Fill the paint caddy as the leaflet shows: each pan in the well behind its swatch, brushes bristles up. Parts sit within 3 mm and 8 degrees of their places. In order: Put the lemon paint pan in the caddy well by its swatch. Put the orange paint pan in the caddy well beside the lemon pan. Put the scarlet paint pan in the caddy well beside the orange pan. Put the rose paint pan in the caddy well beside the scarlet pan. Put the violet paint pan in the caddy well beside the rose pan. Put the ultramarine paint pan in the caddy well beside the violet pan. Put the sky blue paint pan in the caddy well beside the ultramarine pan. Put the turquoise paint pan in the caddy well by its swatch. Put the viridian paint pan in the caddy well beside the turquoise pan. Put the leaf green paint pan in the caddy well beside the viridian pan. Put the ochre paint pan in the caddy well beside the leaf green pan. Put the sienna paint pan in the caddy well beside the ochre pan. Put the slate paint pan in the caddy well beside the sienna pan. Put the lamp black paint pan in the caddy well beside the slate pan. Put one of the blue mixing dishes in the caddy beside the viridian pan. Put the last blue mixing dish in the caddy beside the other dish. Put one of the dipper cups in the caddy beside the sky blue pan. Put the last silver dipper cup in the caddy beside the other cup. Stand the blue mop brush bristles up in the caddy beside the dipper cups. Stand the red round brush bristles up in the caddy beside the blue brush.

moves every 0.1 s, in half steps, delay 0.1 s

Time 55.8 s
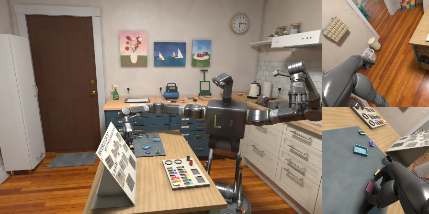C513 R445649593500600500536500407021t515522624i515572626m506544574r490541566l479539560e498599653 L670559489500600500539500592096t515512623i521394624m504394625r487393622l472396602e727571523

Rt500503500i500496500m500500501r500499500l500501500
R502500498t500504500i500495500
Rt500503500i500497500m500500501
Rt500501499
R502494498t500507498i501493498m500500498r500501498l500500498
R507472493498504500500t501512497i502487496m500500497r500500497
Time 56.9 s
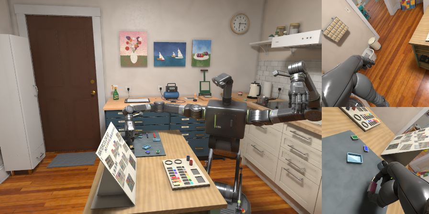C513 R450642585500600500524500403014t515526624i516566625m506544570r491540562l479540556e499597658 L670559489500600500539500592096t515512623i521394624m504394625r487393622l472396602e727571523

R564490408494544497500
R564494408494544497500m500500497r500500497l500500498
R564496408496544497500
R566498409496546497500m500500497r499501498l500501498
R564498408494544499500
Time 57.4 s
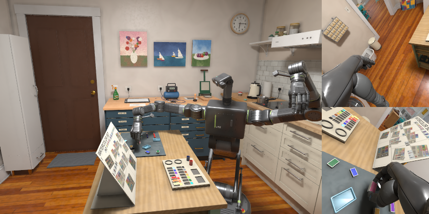C513 R465639563501600496489496401014t515526624i516566625m507544566r491540559l479540553e500597658 L670559489500600500539500592096t515512623i521394624m504394625r487393622l472396602e727571523

R564498408494544499500
R564498408494544497500t502513497m500501499r500501499l500501499
R564498408494546497500
R564496408494546497500e480528406
R562496410496544499500m500501499r500502499e483526394
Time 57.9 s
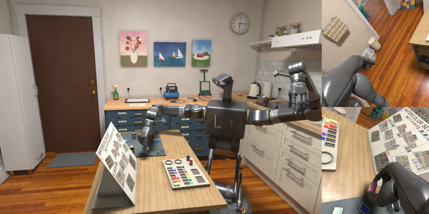C513 R480639541501600492455493411014t516526624i516566625m506544563r490541557l478541552e495602645 L670559489500600500539500592096t515512623i521394624m504394625r487393622l472396602e727571523

R564496408496544499500
R564498408496544499500
R564498408494544497500
R564496408494544497500
R566496411496544497500
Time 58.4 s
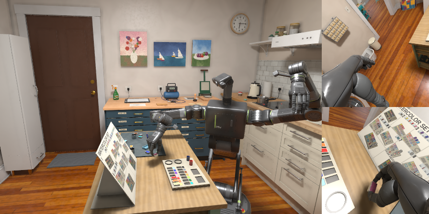C513 R495639519499599489426492433015t516526624i516566625m506545562r490543556l478542551e493609617 L670559489500600500539500592096t515512623i521394624m504394625r487393622l472396602e727571523

R564498410496544499500e543508359
R564500410496544499500e555502363
R564502410496544499500e566500366
R561512414496542499500e575506378
R556528421496538499500e577510392
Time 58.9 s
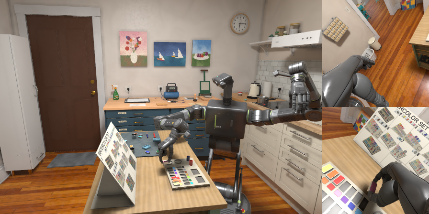C513 R510639497497599486407492463015t516526624i516566625m506545562r490543556l478542551e504611585 L670559489500600500539500592096t515512623i521394624m504394625r487393622l472396602e728571523

R538540445496528499500
R523542469498516500500
R507528491
R502512500
R499500504498500500500
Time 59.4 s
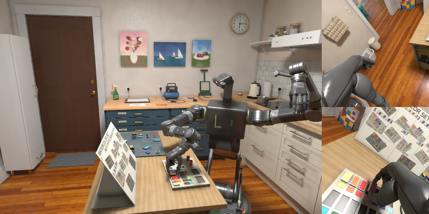C513 R518647485494599486402492483015t516526624i516566625m506545562r490543556l478542551e516614569 L670559488500600500539500592096t515512623i521394624m504394625r487393622l472396602e728571523

hold
R498498502
R498502502496498499500
R497506506490498497500
R497508508486498496500
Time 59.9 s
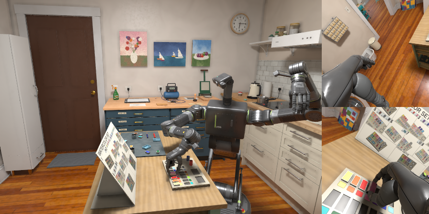C513 R518648485494599484402492483015t516526624i516566625m506545562r490543556l478542551e516615570 L670559488500600500539500592096t515512623i521394624m504394625r487393622l472396602e728571523

R497508506
R499506504
R503502505
R503500507501500494500
R497500506502500486500
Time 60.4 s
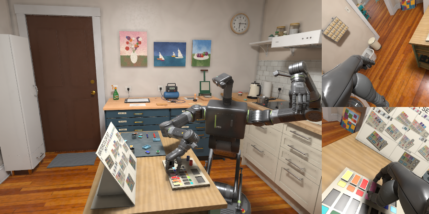C513 R518650486496598479402492483015t516526624i516566625m506545562r490543556l478542551e514617573 L670559489500600500539500592096t515512623i521394624m504394625r487393622l472396602e728571523

R494502501510500485500
R495502495525500494500
R501500492528500502500
R501498496520500503500
hold
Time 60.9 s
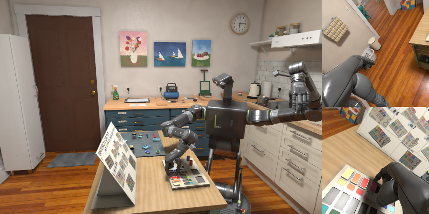C513 R518651485502600491402501482015t516526624i516566625m506545562r490543556l478542551e516615569 L670559489500600500539500592096t515512623i521394624m504394625r487393622l472396602e728571523

R497498504500500500500
hold
R500500502
hold
hold
R500498502t500507499i500494499
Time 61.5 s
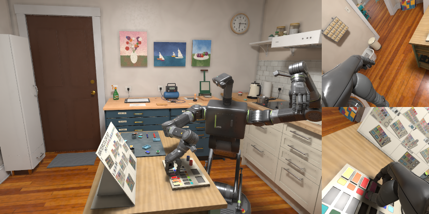C513 R518650485502600494402500483015t516526624i516566625m506545562r490543556l478542551e517615568 L670559489500600500539500592096t515512623i521394624m504394625r487393622l472396602e728571523

Rt500499500i500499500
R500496502i500501500
Rt500499500i500502500
Rt500499500i500503500
Rt500498500i500503500
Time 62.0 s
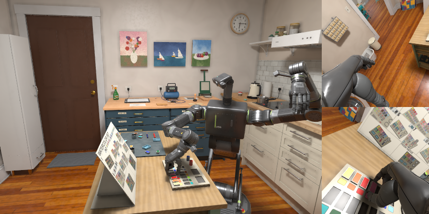C513 R518650485502600494402501482018t516524624i516568625m506545562r490543556l478542551e517615568 L670559488500600500539500592096t515512623i521394624m504394625r487393622l472396602e728571523

R500494502t500494500i500506500m500499504r500500503l500499501
R497486504i500506500m500498507r500499504l501497503
R492466511500496500500t499495500m500499508r500497505l500498505
R482448524500490500500i499503500m500499507r500498505l500499503e475472521
R463444547500476500500m500500505r500500504l500500502
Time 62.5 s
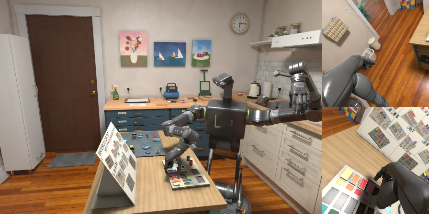C513 R517647486502600494402500481027t516518624i515575625m506544570r490541561l478539555e517614568 L670559488500600500539500592096t515512623i521394624m504394625r487393622l472396602e728571523

R445454569502464500500r500501503l501500502
R433472585502458500500r500500502
R433486587502456502500r500500502l500500502
R433494585500456502500l500500502
R435496585500456500500r500499501
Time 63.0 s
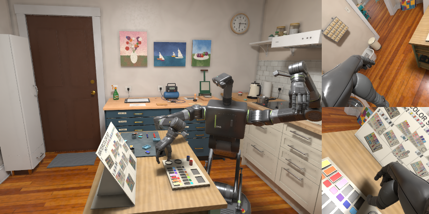C513 R504639503502600495412499453028t515517624i515576625m506543574r490541565l479539558e502611587 L670559489500600500539500592096t515512623i521394624m504394625r487393622l472396602e728571523

R435498585502456500500e459488625
R435498585502456500500
R433498583502456502500
R433498585500456500500
R431498585500456500500
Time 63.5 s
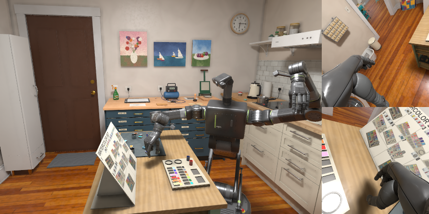C513 R489639522502600497434499425028t515517624i515576625m506544574r490540566l479539559e493608616 L670559489500600500539500592096t515512623i521394624m504394625r487393622l472396602e727571523

R431498585500458500500
R429498583502458502500
R427498582502456502500
R421498583502456502500
R417496583500456502500
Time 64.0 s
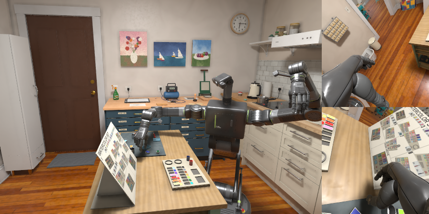C513 R472639542502600499465499407028t515517624i515576625m506544574r490540566l479539559e494604639 L670559489500600500539500592096t515512623i521394624m504394625r487393622l472396602e727571523

R411496582500456502500
R406498577500456502500
R399498570502458502500
R394500561502462502500
R402508550502468502500e487510425
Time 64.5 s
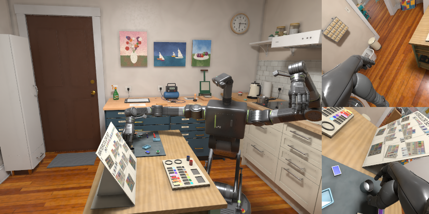C513 R449639560501600499498499400028t515517624i515576625m506544574r490540566l479539559e495603644 L670559489500600500539500592096t515512623i521394624m504394625r487393622l472396602e727571523

R413518542502474502500
R435528531502480502500
R461538520502488502500
R482534512502494502500
hold
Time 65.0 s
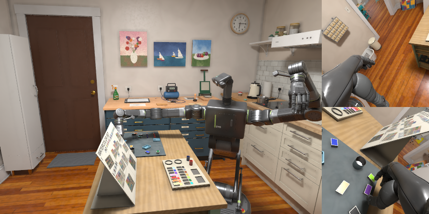C513 R432646568501600499515499401028t515517624i515576625m506544574r490540566l479539559e493605625 L670559489500600500539500592096t515512623i521394624m504394625r487393622l472396602e728571523

R500502502
hold
hold
hold
hold
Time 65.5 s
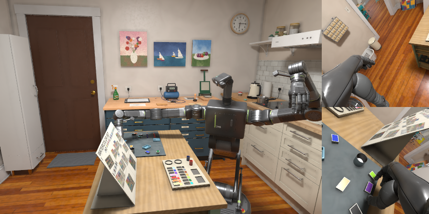C513 R432647568500600500516500401028t515517624i515576625m506544574r490540566l479539559e493605625 L670559489500600500539500592096t515512623i521394624m504394625r487393622l472396602e728571523

R504496501
R504494501
hold
R504496501
hold
hold
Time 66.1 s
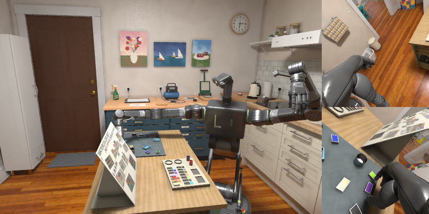C513 R432647568500600500515500401028t515517624i515576625m506544574r490540566l479539559e493605625 L670559489500600500539500592096t515512623i521394624m504394625r487393622l472396602e728571523

R504514503500498500500t500503500i500498500
R505530507t500508500i500492500
R505530507t500502500i501497500
R503514505t500505500i501495500m500500499r500500499
Rt500501500i500499500m500500501r499500500
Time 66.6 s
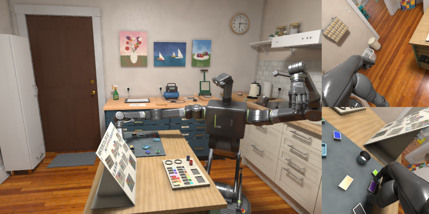C513 R432652569500600500516500401021t515522624i515571625m507543574r490540566l479539559e493607626 L670559489500600500539500592096t515512623i521394624m504394625r487393622l472396602e728571523

Rt500504500i500496500
R502496500t500504500i500496500r500500501
R502492500t500504500i500496500
R509470495500504500500t500501500i500499500
R520446489500508500500t500506499i500494499m500500498r500501498l500500499
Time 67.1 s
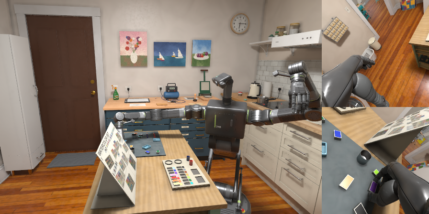C513 R432652569500600500516500401016t515525624i515568625m507543574r490540566l479539559e493607626 L670559489500600500539500592096t515512623i521394624m504394625r487393622l472396602e728571523

R544434476498516500500t501511497i502489497m500500497r500500497l501500497
R566440461496524499500t501513496i502487496m500500497
R587456448496532499500t501514496i502486496m500500497r500500497
R600472440496538497500m500500497r500500497l501500498
R609488435494540497500t501514497i501487497m500500497r500500497l500500498
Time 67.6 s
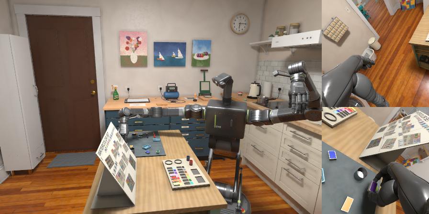C513 R443640562500600499502499400013t515527624i516566625m507543571r490540563l479539556e494604639 L670559489500600500539500592096t515512623i521394624m504394625r487393622l472396602e728571523

R611494433494542497500m500500497r500500497l500500498
R611496432494542497500m500500497r500500497l500500498
R609496431494542497500
R604498428492542497500m500500497r500501498l500501498
R600498428494544497500e489512452
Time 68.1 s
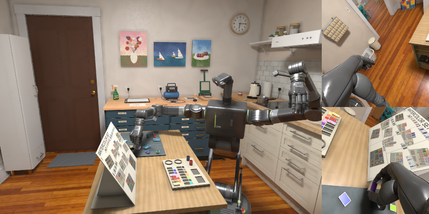C513 R468639546501600495469496405013t515527624i515567625m507544566r491540559l479539553e495602646 L670559489500600500539500592096t515512623i521394624m504394625r487393622l472396602e728571523

R594498427494544497500e488518433
R587494428494544497500t501513497m500501498r499501499l500501499
R581496429494544497500
R578496427494544497500
R572498426496542497500t501512497r500501499l500501499
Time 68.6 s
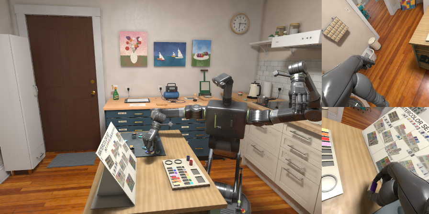C513 R489639529500600491438493422014t515527624i515567625m507544563r490541557l478541552e493607630 L670559489500600500539500592096t515512623i521394624m504394625r487393622l472396602e727571523

R568498425496542497500
R563498426496544499500i502488497r500502499
R559498426494544499500
R556498425494544499500e543506375
R556500423496542499500
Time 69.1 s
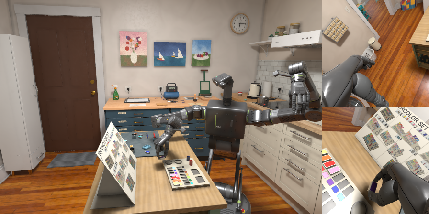C513 R505639511498599487414492449014t515527624i515567625m507545563r490543556l478542551e497613601 L670559489500600500539500592096t515512623i521394624m504394625r487393622l472396602e727571523

R554510425496542499500
R553524429496540497500
R538536449496530499500
R525544469498518500500
R508534489498508500500
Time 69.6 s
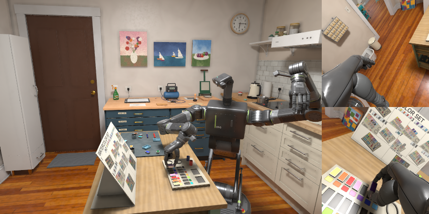C513 R517643493495599485403492479014t515527624i515567625m507545563r490543556l478542551e510615576 L670559488500600500539500592096t515512623i521394624m504394625r487393622l472396602e727571523

R502516498
hold
R500498502500500500500
hold
hold
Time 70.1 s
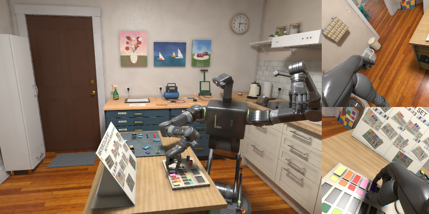C513 R518647492495599485402492483014t515527624i515567625m507545563r490543556l478542551e512618574 L670559489500600500539500592096t515512623i521394624m504394625r487393622l472396602e727571523

R500498502
hold
R497498504
R497500504
hold
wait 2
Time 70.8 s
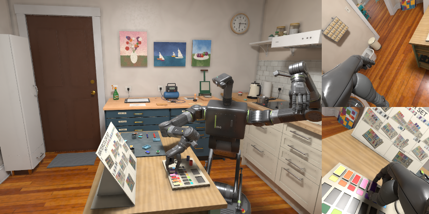C513 R518648492495599485402492483014t515527624i515567625m507545563r490543556l478542551e512618574 L670559489500600500539500592096t515512623i521394624m504394625r487393622l472396602e727571523

R497502504496502501500
R495506503492506501500
R495508503
R497506504
R501502506
R503502507500500498500
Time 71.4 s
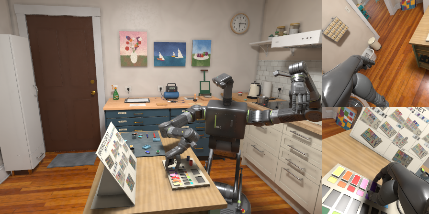C513 R517649492494598482401491486014t515527624i515567625m507545563r490543556l478542551e512619575 L670559489500600500539500592096t515512623i521394624m504394625r487393622l472396602e727571523

R499500506501500490500
R495502503504500484500e498492502
R496502497518500488500
R499502494529500498500
R501502494524500502500
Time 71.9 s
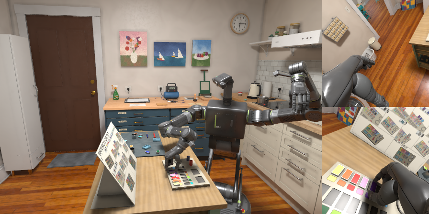C513 R517650492501599485401499485014t515527624i515567625m507545563r490543556l478542551e512618575 L670559489500600500539500592096t515512623i521394624m504394625r487393622l472396602e728571523

R500500498512500502500
hold
hold
hold
Rt501506499i501493499
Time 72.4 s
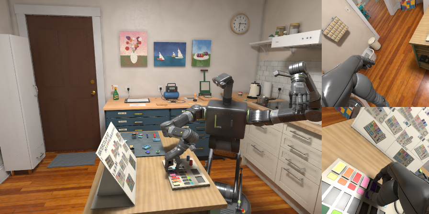C513 R517650492500600497401499485014t515527624i515567625m507545563r490543556l478542551e515616571 L670559488500600500539500592096t515512623i521394624m504394625r487393622l472396602e728571523

Rt500499500i500499500
Ri500501500
Rt500498500i500501500
R500498502t500498500i500502500
Rt500497500i500503500
R500494502t500492500i500509500m500499504r500498504l500499503
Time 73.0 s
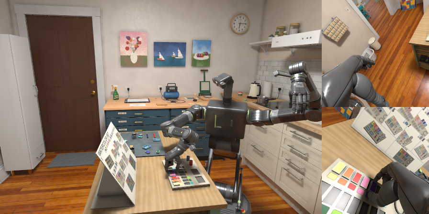C513 R517650492500600496401499485017t515525624i515569626m507545563r490543556l478542551e515616571 L670559489500600500539500592096t515512623i521394624m504394625r487393622l472396602e728571523

R497486504i500509499m500498507r500499503
R492466511500504500500i500506500m500498507r500498507l501498506
R484446526500510500500i500501500m499500506l500499504
R467440556500520500500i500499500m499501505r500500504l500500503e468460526
R451450584500530500500r500500502l500500502e450440549
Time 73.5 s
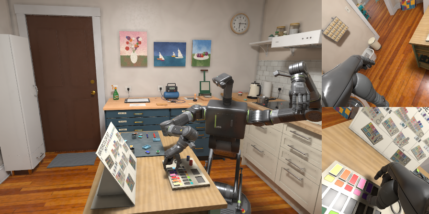C513 R516645493500600497401499488028t515517624i515578625m507542571r490541562l478540556e514614571 L670559488500600500539500592096t515512623i521394624m504394625r487393622l472396602e728571523

R438472604502538498500r500500502e439428570
R433486611502542498500e444428579
R433496613502542498500l501500501e452438580
R433498613502542498500r500499501e459446583
R435498612502542498500e465454584
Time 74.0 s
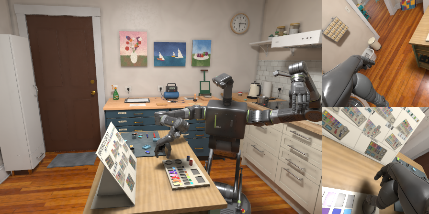C513 R503639516499600497401499516028t515517624i515577625m506543574r490541565l478540558e502600587 L670559489500600500539500592096t515512623i521394624m504394625r487393622l472396602e727571523

R433498611502542498500l500499501e472458581
R435498612502540498500e475468585
R435500610502540498500e482472580
R438512606504538499500e487480577
R446524593502536498500e490486565
